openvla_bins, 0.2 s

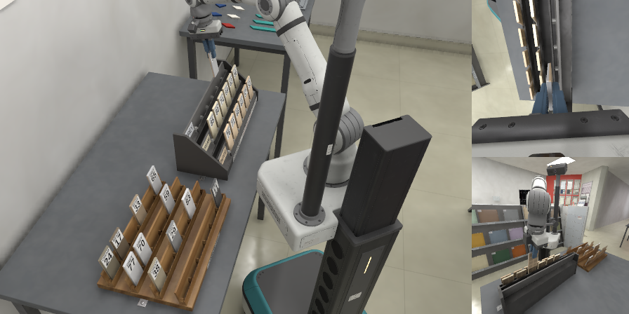R -89 -378 1587, 19 75 64, -95 -2 31, 6. Base. Camera 1113, 1 -72 -69

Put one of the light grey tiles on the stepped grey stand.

132 104 157 128 128 128 1 128 128 128
